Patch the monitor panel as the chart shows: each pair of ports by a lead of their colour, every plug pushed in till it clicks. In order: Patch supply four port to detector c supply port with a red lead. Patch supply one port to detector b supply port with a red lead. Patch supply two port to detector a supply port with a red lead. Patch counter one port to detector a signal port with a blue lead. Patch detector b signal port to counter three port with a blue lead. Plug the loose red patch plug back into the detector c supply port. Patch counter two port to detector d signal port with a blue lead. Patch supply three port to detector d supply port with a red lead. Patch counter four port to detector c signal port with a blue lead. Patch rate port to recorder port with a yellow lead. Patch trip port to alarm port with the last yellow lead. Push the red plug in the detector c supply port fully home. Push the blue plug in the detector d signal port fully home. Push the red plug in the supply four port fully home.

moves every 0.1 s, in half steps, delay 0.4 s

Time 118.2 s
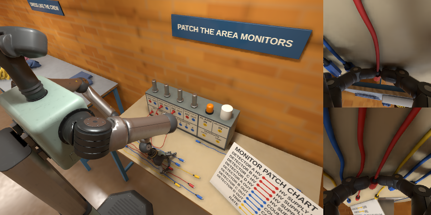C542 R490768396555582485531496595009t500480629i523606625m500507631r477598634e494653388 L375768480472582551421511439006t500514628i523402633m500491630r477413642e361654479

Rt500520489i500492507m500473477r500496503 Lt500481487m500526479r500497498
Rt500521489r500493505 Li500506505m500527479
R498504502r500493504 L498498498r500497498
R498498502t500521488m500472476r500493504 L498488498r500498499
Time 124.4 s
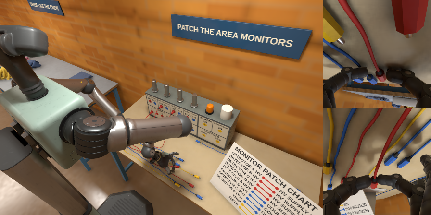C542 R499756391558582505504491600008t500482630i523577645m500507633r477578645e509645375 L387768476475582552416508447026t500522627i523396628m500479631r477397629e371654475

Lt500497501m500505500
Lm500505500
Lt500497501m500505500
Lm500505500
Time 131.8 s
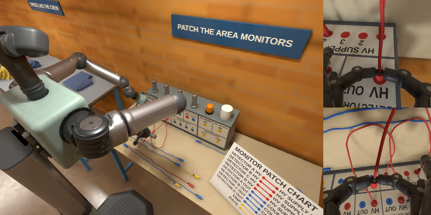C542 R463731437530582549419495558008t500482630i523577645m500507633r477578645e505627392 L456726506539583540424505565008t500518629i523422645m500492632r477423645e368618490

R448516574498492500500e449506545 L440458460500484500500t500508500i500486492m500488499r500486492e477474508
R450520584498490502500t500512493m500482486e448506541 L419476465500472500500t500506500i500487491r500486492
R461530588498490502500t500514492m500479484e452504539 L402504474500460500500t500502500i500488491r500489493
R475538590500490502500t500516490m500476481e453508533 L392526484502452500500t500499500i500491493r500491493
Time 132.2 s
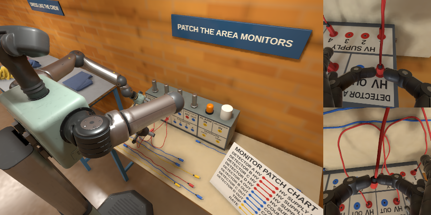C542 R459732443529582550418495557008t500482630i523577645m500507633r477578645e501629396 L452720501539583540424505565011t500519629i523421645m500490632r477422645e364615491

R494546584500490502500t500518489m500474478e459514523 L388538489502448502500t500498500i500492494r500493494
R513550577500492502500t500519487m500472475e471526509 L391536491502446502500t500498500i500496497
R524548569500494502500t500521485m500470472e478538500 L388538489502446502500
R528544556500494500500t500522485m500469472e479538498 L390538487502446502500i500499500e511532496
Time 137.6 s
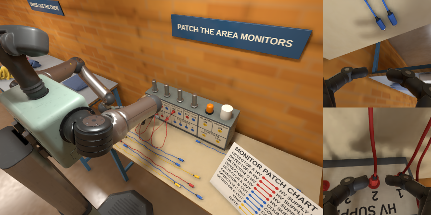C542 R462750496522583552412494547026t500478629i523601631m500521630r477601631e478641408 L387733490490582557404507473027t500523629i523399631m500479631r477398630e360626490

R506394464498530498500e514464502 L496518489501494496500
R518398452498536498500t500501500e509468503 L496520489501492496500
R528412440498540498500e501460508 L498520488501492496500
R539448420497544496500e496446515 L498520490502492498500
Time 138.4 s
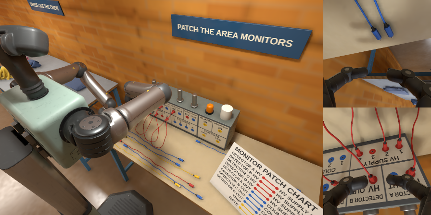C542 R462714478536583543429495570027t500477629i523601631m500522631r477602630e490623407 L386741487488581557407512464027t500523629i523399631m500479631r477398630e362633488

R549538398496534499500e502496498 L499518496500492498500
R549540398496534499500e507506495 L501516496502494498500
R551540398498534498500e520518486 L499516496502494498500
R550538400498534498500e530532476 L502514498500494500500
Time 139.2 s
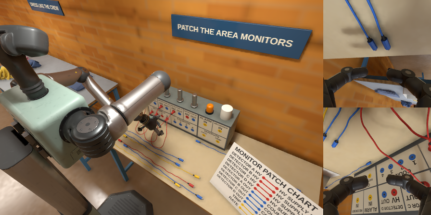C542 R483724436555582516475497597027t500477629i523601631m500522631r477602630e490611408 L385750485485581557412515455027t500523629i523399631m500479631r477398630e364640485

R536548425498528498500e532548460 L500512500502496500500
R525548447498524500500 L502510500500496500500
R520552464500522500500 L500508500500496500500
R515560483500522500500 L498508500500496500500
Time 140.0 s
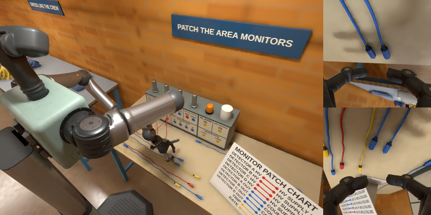C542 R500745401556582489519500598027t500477629i523601631m500522631r477602630e502628394 L386756486481581556416516448027t500523629i523399631m500479631r477398630e366644483

hold
R498498500
hold
hold
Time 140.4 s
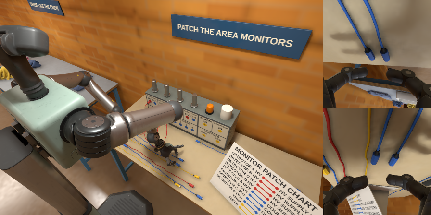C542 R503757401554582480534500594027t500477629i523601631m500522631r477602630e500639391 L386757486480581555417516447027t500523629i523399631m500479631r477398630e366645483

hold
hold
R498498498
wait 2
R496510503502492500500 L500512498496504503500e493508497
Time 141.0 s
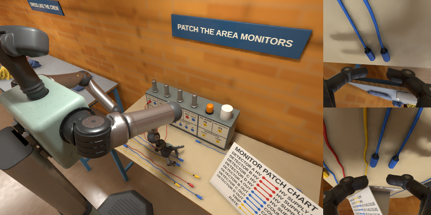C542 R503757401554582480535500594027t500477629i523601631m500522631r477602630e500640392 L386757486480581555417516447027t500523629i523399631m500479631r477398630e366645483

R497522505502486500500e497520492 L500524498495510507500e485520495
R497530505500484500500e499530482 L498530498495510507500e482528491
R498530502500488500500e499532480 L498530500497508505500e482528489
R498528500502492500500e497528482 L498528500e484524489
R498524500e496524487 L500522498e490520490
R500520498e496520489 L500518498e492516491
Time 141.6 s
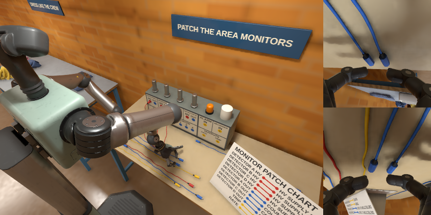C542 R502761402555582484529500596027t500477629i523601631m500522631r477602630e499642391 L386761486480581554414512450027t500523629i523399631m500479631r477398630e365647482

R500514498i500501499e498518490 L500514498500500500500e493514493
R498512498i500501499e495514495 Le495508497
Ri500501499 L500504498
Rt500499500i500501499
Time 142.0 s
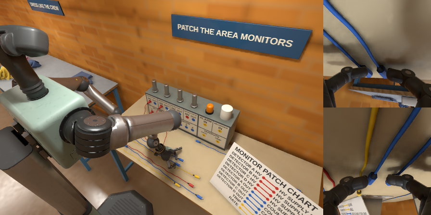C542 R502766403556582487524499597027t500477629i523603629m500522631r477602630e499648387 L386767486480582554413510452027t500523629i523399631m500479631r477398630e361652480

R498506502494500501500
Rt500499501 Lt500501502i500498498
Rt500499501i500498501
Ri500498502 Li500498497
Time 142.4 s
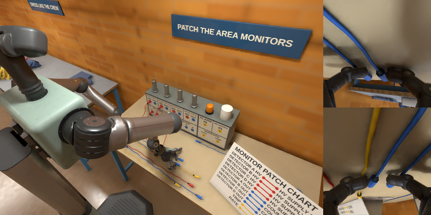C542 R502767403556582489524497597026t500478628i523605627m500522631r477602630e499650385 L386768486479581554413509452026t500522628i523399630m500479631r477398630e360654479

Ri500497502
Rt500499501 Li500497497
Rt500502501i500496504m500497500r500501499 Lt500499502i500498498m500503500
R498510498t500505501i500497503m500495500 L500506498t500496501m500505500
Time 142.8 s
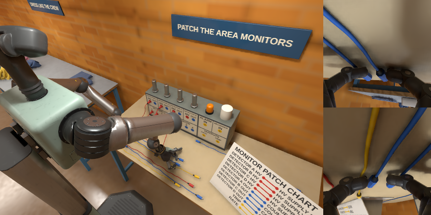C542 R502767403556582488524498597027t500477628i523606626m500522631r477602630e499650385 L386768486479582554413509452026t500522628i523399630m500478631r477398630e360654479

R498512498t500505500m500495500e491516497 L500508498i500499499m500505500
Rt500499500i500497503m500495500 L502508500m500505500
Rt500499500m500495500 Lm500505500
R498512502m500495500 Lt500498501m500505500
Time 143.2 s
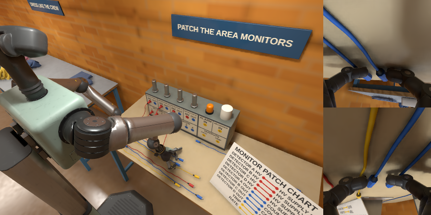C542 R502767403556582489524497597026t500477629i523605627m500520631r477601630e499650385 L386768486479582554413509452025t500522628i523399630m500480631r477398630e360654479

Rm500495500 Lt500497501m500505500
Rm500495500 Lm500505500
Rm500495500 Lt500496501m500505500
Rm500495500 Lm500506500
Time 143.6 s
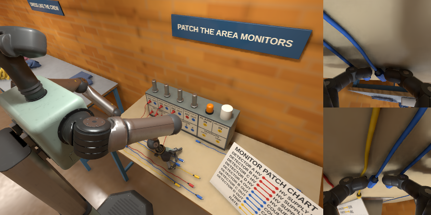C542 R502768403556582488524497597020t500477628i523606625m500514631r477601631e499651384 L385768486479582554412509453017t500520628i523398630m500486631r477398630e360654479

Rm500495500 Lt500495501m500501500
Rm500495500 Lt500498500m500504498
Rt500502501m500499499 Lt500496499i500502502m500507496r500504503
Rt500505500i500495505m500496497r500501499 Lt500495498i500506505m500509494r500506505
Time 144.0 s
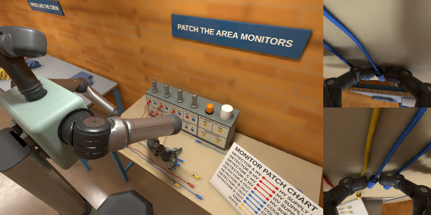C542 R502768403556582489524497597014t500477628i523606625m500509631r477601631e500651384 L385768486479582554412509453010t500519628i523398630m500491631r477398630e360654479

Rt500507499i500492507m500493496r500498502 Li500508507r500506505
Rt500507499m500493496r500495504 Lt500494498m500509494r500506505
Rm500492496r500493505 Lm500509495r500507505
Rt500508498i500494505m500492495r500493505 Lr500507504
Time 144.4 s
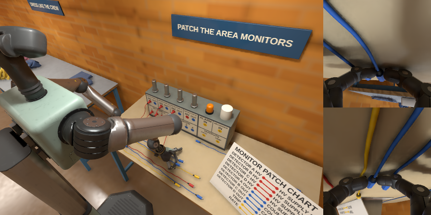C542 R502768403556582489524497597011t500477628i523606626m500506631r477601631e500651384 L386768486479582554412509453009t500519628i523399630m500492631r477400631e360654479

Rt500509498m500491495r500493505 Lt500493498i500508506m500510494r500507504
Rt500510497i500494506m500490494r500494504 Lt500488495m500518488r500507504
Ri500492507m500489494r500497502 Lt500482490m500526479
Rt500511496i500493506m500488492 Lt500480488i500506505m500528476r500505503
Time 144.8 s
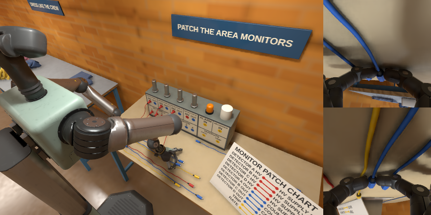C542 R502768403556582488524497597010t500478629i523606625m500505630r477595636e500651384 L386768486480582554412510453009t500519628i523400631m500492631r477408637e360654479

Ri500494506m500487492r500501499 Li500506505r500505503
R498506500t500512496i500493506m500486491 L500504500t500479488r500506503
R496496501t500512495m500485490 L502496498i500508506m500529476
R496480501496498501500t500513495i500494506 L502486498i500509507
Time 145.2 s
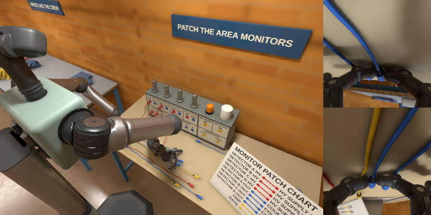C542 R502768403556582488524498597009t500479629i523607625m500505631r477589640e499651384 L386768486480582554412510453009t500519628i523401632m500492631r477415641e360654479

R495462495496496501500t500513494i500494506m500483489 L497476496
R490444492498494498500t500513493i500494505m500482487r500499501 L495462493500504502500i500507505r500502501
R484434489500490498500t500514492i500494505m500481486r500497502 L496450490500506500500t500483489i500505503m500526480r500503502
R474438492500486500500i500494505m500480485r500494503e510466510 L496446487500508500500t500486492i500504503m500521485r500506502
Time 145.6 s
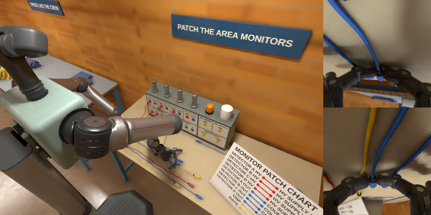C542 R502767403555582488524498597009t500480630i523604627m500506631r477590639e500651384 L387767486480582554413510452008t500518629i523403634m500492632r477421644e359654479

R470446501500480500500i500494505m500479485r500495503e497460531 L495448485502508502500t500489493i500503502m500517488r500504501
R455456524502470498500t500515491i500493505m500479484r500495502e482464548 L503452481502514502500t500487492i500503502m500520485r500501500e514476510
R439462547504460497500t500513493m500481487r500495503e464466563 L515456483500520502500t500485491i500501500m500523483r500497499e526466512
R431466561506454499500t500512493m500482488r500495503e458466564 L534458486500528502500t500487492i500499499m500521485r500498500e539458512
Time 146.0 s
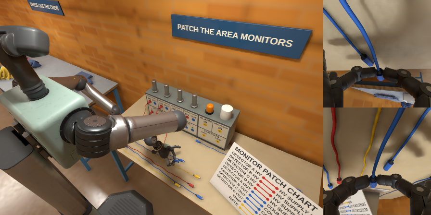C542 R500755402556582491518499598008t500480630i523597634m500506632r477588640e504645383 L386758485482582554411510455008t500518630i523412641m500492632r477423645e357651481

R432470567508450501500t500512494i500496502m500483489r500496502e464470551 L551460489500536502500t500489494i500499499m500517488r500499500e538460510
R447478570508450501500i500495503e486480523 L562464493500540502500i500503501e526462510
R460486576506450501500i500495503e512484498 L568464494500542502500r500499500
R481498578507452503500t500513492i500495503m500481486r500499500 L567468499500540502500t500488493i500504502m500519487r500499499e498468513
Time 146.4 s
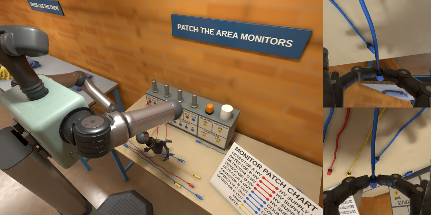C542 R489745409557582507493496600008t500480630i523590639m500506632r477582643e500637392 L388748482488582556406509467008t500518630i523415642m500492632r477425646e359645484

R498508582507452505500t500515491m500479483e539456477 L563470503498540502500t500486492i500504502m500522484e486464515
R512514581507452505500t500517490i500498501m500476480e540454473 L559472510500538502500t500484489i500504502m500525480r500499499
R524518581507454505500t500518488m500473477e536460473 L555476513500536502500t500482488m500527477e481460518
R532522580507460507500t500519487m500473476r500501500e526478477 L553480515498534500500t500480486m500530474e464468516
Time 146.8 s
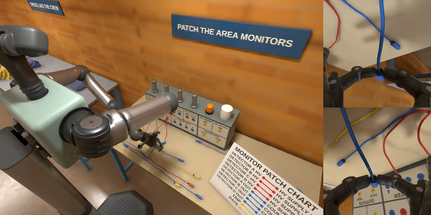C542 R478742426549582531457492590008t500481630i523585642m500506632r477578645e496632399 L402741481505581558400508497008t500518630i523417643m500492632r477423646e365637486

R536526581507464507500t500521486m500471475e522504474 L555480523498538500500i500502500m500530473e454468516
R537528575505470505500e517528469 L558480530500540500500e456474514
R537530563505480503500t500522485m500470473e511544470 L555482533500538500500e459484509
R533530549502490502500e504548475 L548484530500534500500e463492507
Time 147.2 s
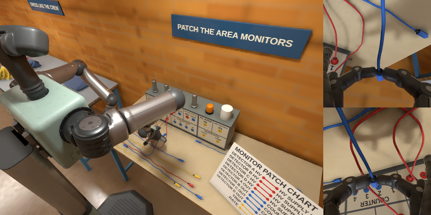C542 R481746444533581548430487570008t500481630i523582644m500506632r477578645e503625394 L415735483519582554403506524008t500518630i523421645m500492632r477423645e363629489

R529526536502496502500t500523484i500499500m500469472e499546480 L534488522500526500500e474496502
R520518523e497536484 L520492513500516500500e486500500
R512510508i500498500m500469473r500499500 Lt500481487i500500501m500527477r500501501e492502501
Rt500520487i500496502m500473478r500497501 L502498500500502498500t500484490i500503502m500523482r500503502
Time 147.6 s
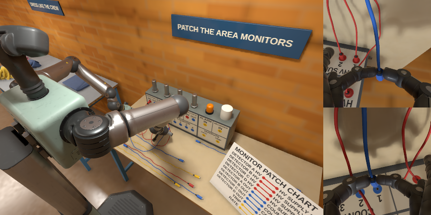C542 R488752460522581555419484556007t500481631i523582644m500506632r477579645e507629389 L428732490532582547413505550008t500518630i523423645m500492632r477423645e354624492

R500500498500500500500t500516490i500494503m500477484r500494502 Lt500488493i500504502m500518488r500504502
R500500498t500514492m500481487 Lt500489493i500502501m500517488r500502501
Ri500498501r500497501 Li500499500r500499500
Ri500500499r500499501 Li500498499r500498499
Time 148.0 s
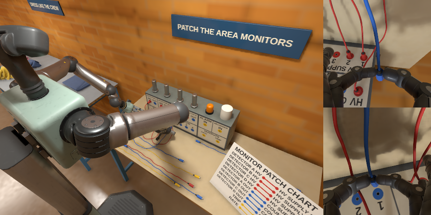C542 R492756464521580556418483555007t500481631i523580644m500506633r477580644e507636385 L432730493536582544419505558008t500518630i523422645m500492632r477423645e350624492

L498500498
hold
Ri500502499r500499501
hold
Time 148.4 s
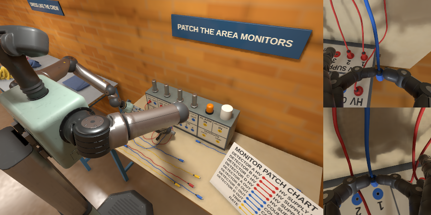C542 R492756464520580556418483555007t500481632i523575646m500506633r477577645e507636385 L432730493537582544419505558008t500518630i523424646m500492632r477424646e350624492

hold
R506492511e499508496
R514484522500502500500e502512489
R517484527e500514490
R517486526500502500500e499516492
R516490522
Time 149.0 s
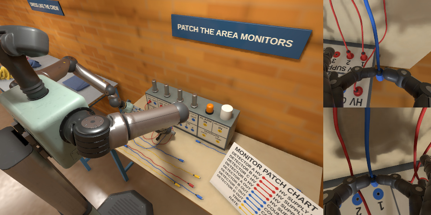C542 R492756464521580556418483555007t500481632i523577645m500506633r477579645e507636385 L432731493537582544419505558008t500518630i523424646m500492632r477423646e349624492

R511496516
R507496515500498500500
R506498511500496500500
R508498511500496500500
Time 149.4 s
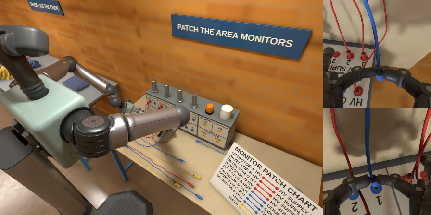C542 R495753470521580556419483556007t500481632i523577645m500506633r477578645e507638383 L432731493537582544419505558008t500518630i523424646m500492632r477423646e349624492

R506496513502496500500t500515491m500479485
Rt500517490i500501500m500477483r500500499
Rt500519488m500474479
Rt500520487m500472477r500499500
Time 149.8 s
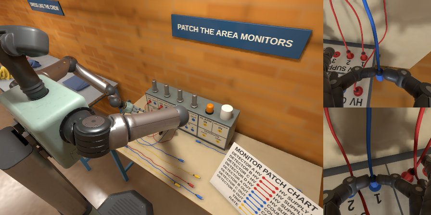C542 R497753473520581556418483555007t500481631i523577645m500506633r477578645e506639384 L432731493537582544419505558008t500518630i523424646m500492632r477423646e349624492

Rt500522485m500470473
Rt500524483m500468470
R504494513
R507492517
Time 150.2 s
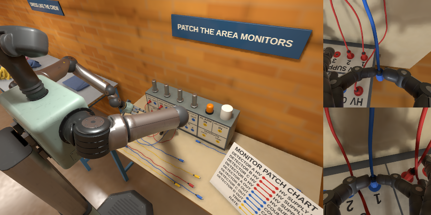C542 R497753473519580556417482553007t500481631i523578645m500506633r477579644e506639384 L432731493537582544419505558008t500518630i523424646m500492632r477423646e350624492

R507492519
R507492519
hold
hold
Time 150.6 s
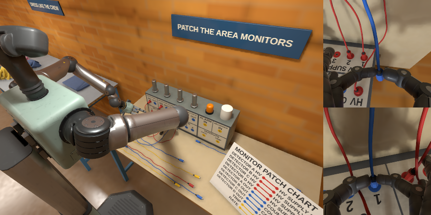C542 R498753474519580556417482553007t500481631i523578645m500506633r477579644e506639384 L432731493537582544419505558008t500518630i523424646m500492632r477423646e350624492

R501496508t500521485i500502499m500471474r500501500 L504498497
R500498502t500512492i500512494m500486487r500510495 L507496495500502502500
R498500498t500500498i500518490m500507496r500514492 L511494492503502504500
R495498493t500495499i500514492m500515497r500517489 L514490489503504506500
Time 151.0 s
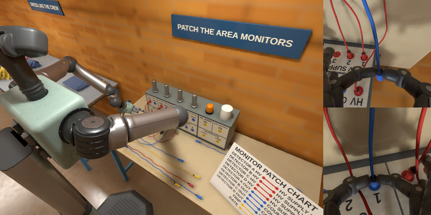C542 R498753474519581556417482554007t500481631i523578645m500506633r477579644e506639384 L432731493537582544419505558008t500518630i523424646m500492632r477423646e350624492

R487484486t500494500i500512491m500516498r500513491e511502482 L520488484503504506500
R484468476t500494500m500512500r500511492e520494474 L523484480503504506500
R478454465t500498499i500507494m500504500r500508493 L526484475503506508500
R475440462500502498500r500504497 L530482474504506510500
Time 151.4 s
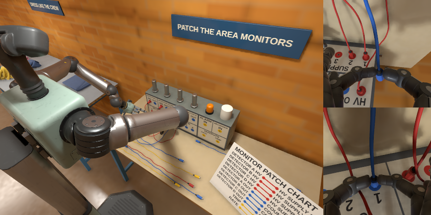C542 R498753474520580557417482554009t500482630i523592638m500508630r477589639e506639384 L434730492536582544420503559008t500518630i523424646m500492632r477423646e352624492

R479430459498508498500 L536482475504506510500e559494490
R487422458498514498500 L538482475504508511500
R499414458498526498500r500501499e521464480 L537484477504508511500
R512408453496536499500t500501500e514472485 L538486483504506510500
